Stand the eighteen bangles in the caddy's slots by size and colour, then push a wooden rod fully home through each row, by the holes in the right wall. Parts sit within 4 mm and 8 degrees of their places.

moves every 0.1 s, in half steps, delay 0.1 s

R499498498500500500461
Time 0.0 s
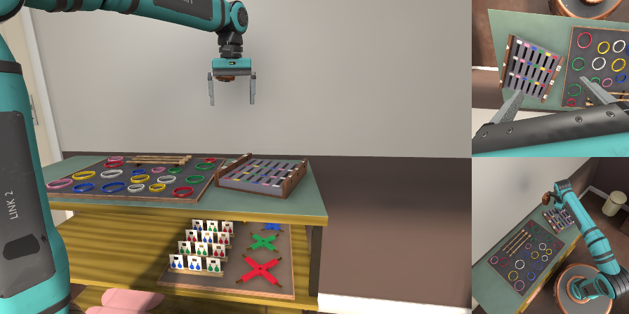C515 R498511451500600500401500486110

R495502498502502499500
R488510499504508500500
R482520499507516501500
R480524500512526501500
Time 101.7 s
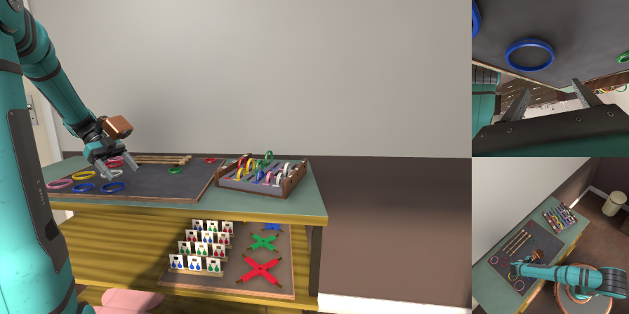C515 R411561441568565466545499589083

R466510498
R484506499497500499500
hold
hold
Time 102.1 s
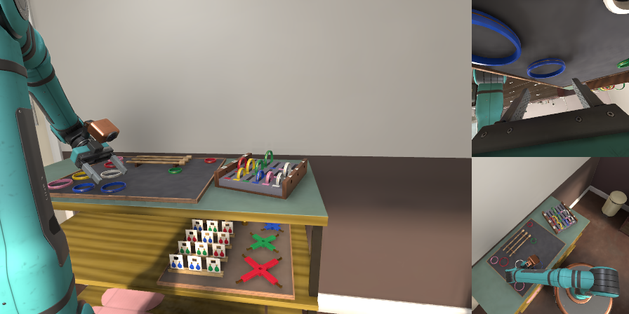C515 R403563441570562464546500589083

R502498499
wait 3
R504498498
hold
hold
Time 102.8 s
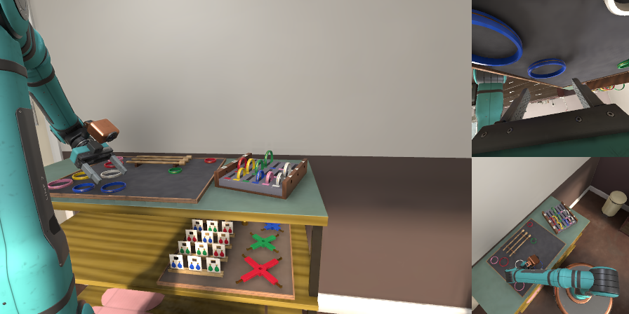C515 R403563441570562464546500589083

hold
R502502499
R500518500
R500534500
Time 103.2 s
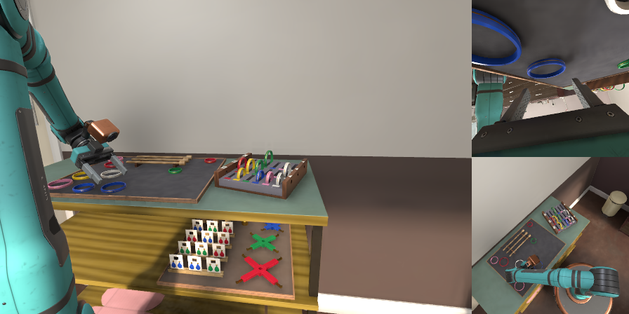C515 R403564441570562464546500589083

R500540500
R502536499
R502524499
hold
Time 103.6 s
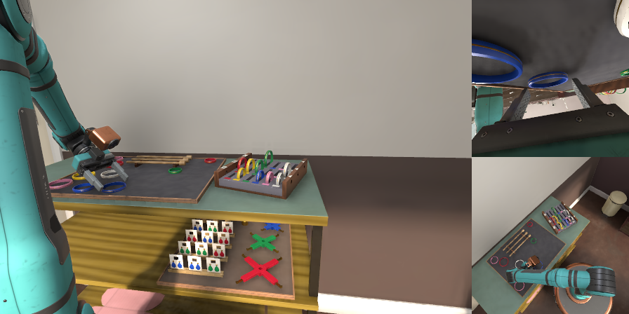C515 R403570442570561464546500589083

hold
R501500497
R501500497500502500488
hold
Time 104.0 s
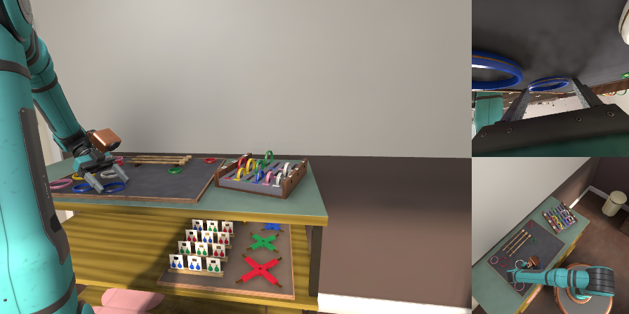C515 R403571442570562464546500589081

hold
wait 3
R509482500501500502500
R520468504503500505500
R547452511507500510500
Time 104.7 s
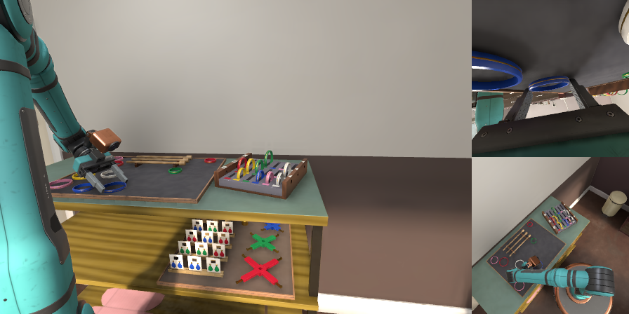C515 R403571442570561463546500589073

R572448518510500517500
R602450526513500523500
R620454531515500528500
R632460534516498530500
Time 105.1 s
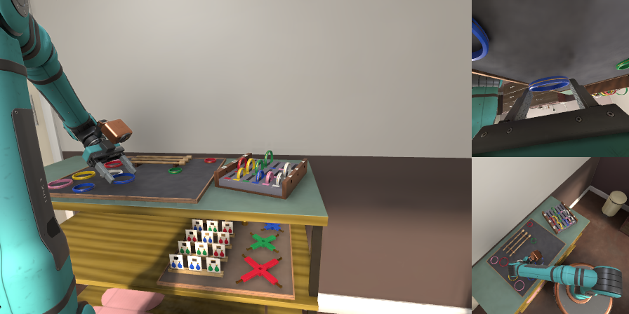C515 R412564444565568466546500589073

R638464536516498530500
R640468537516498530500
R640470537516500530500
R642472536518500529500
